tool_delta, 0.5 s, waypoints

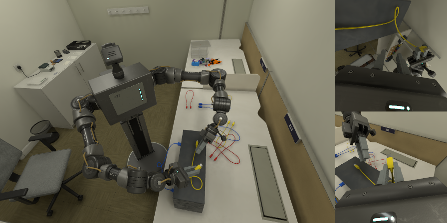R 69 743 330, 87 35 35, 45 -24 -86, 15. L 100 774 453, -60 58 -55, -3 -70 -71, 31. Base. Camera 1127, -6 71 70, 100 9 0

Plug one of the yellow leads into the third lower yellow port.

R500500500499500499485 L490457472528503574500 B500500500
